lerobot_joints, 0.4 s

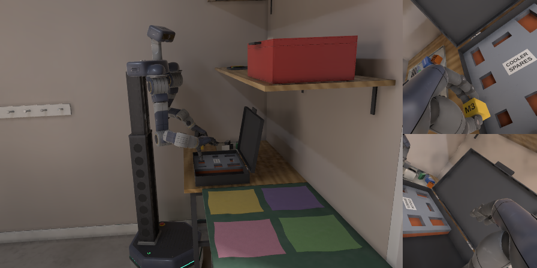R joints 57 9 1 88 70 -115 -92, 354 -302 203, 29 44 -85, 47 70 53, 96, tips 15 -12 123, 21 106 124, 4 106 125, -13 107 122, -28 104 102. L joints -39 -28 -12 119 -40 -76 69, 271 97 130, 1 -1 -100, -97 -25 -1, 21, tips 15 -29 124, 24 -64 126, 7 -65 125, -10 -43 56, -22 -42 51. Torso joints 740. Base. Camera 544 -1938 721, -13 96 -25, 99 12 -4
{"right_j1.pos": 57.0, "right_j2.pos": 8.7, "right_j3.pos": 0.8, "right_j4.pos": 88.5, "right_j5.pos": 70.1, "right_j6.pos": -115.0, "right_j7.pos": -91.8, "right_grip.pos": 100, "right_thumb_x.pos": 14.9, "right_thumb_y.pos": -12.0, "right_thumb_z.pos": 123.1, "right_index_x.pos": 21.1, "right_index_y.pos": 105.7, "right_index_z.pos": 124.2, "right_middle_x.pos": 4.0, "right_middle_y.pos": 106.3, "right_middle_z.pos": 125.3, "right_ring_x.pos": -12.5, "right_ring_y.pos": 106.7, "right_ring_z.pos": 121.6, "right_little_x.pos": -28.1, "right_little_y.pos": 104.4, "right_little_z.pos": 102.2, "left_j1.pos": -39.3, "left_j2.pos": -28.1, "left_j3.pos": -12.5, "left_j4.pos": 119.5, "left_j5.pos": -40.4, "left_j6.pos": -75.9, "left_j7.pos": 68.7, "left_grip.pos": 22, "left_thumb_x.pos": 15.5, "left_thumb_y.pos": -28.7, "left_thumb_z.pos": 124.4, "left_index_x.pos": 24.1, "left_index_y.pos": -64.4, "left_index_z.pos": 125.8, "left_middle_x.pos": 6.6, "left_middle_y.pos": -65.0, "left_middle_z.pos": 125.3, "left_ring_x.pos": -9.9, "left_ring_y.pos": -42.6, "left_ring_z.pos": 55.9, "left_little_x.pos": -21.7, "left_little_y.pos": -41.6, "left_little_z.pos": 51.2, "t1.pos": 740.5, "forward.pos": 0.0, "left.pos": 0.0, "turn_left.pos": 0.0}

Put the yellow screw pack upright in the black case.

{"right_j1.pos": 57.0, "right_j2.pos": 8.7, "right_j3.pos": 0.8, "right_j4.pos": 88.4, "right_j5.pos": 70.1, "right_j6.pos": -115.0, "right_j7.pos": -91.8, "right_grip.pos": 100, "right_thumb_x.pos": 14.9, "right_thumb_y.pos": -12.0, "right_thumb_z.pos": 123.1, "right_index_x.pos": 21.1, "right_index_y.pos": 105.6, "right_index_z.pos": 124.3, "right_middle_x.pos": 3.9, "right_middle_y.pos": 106.3, "right_middle_z.pos": 125.3, "right_ring_x.pos": -12.6, "right_ring_y.pos": 106.7, "right_ring_z.pos": 121.6, "right_little_x.pos": -28.2, "right_little_y.pos": 104.3, "right_little_z.pos": 102.2, "left_j1.pos": -39.9, "left_j2.pos": -27.2, "left_j3.pos": -13.8, "left_j4.pos": 111.7, "left_j5.pos": -41.7, "left_j6.pos": -69.8, "left_j7.pos": 72.7, "left_grip.pos": 6, "left_thumb_x.pos": 16.8, "left_thumb_y.pos": -42.9, "left_thumb_z.pos": 120.9, "left_index_x.pos": 22.9, "left_index_y.pos": -57.0, "left_index_z.pos": 123.3, "left_middle_x.pos": 5.9, "left_middle_y.pos": -59.0, "left_middle_z.pos": 122.7, "left_ring_x.pos": -10.1, "left_ring_y.pos": -42.8, "left_ring_z.pos": 55.6, "left_little_x.pos": -21.1, "left_little_y.pos": -41.0, "left_little_z.pos": 51.7, "t1.pos": 740.5, "forward.pos": 0.0, "left.pos": 0.0, "turn_left.pos": 0.0}
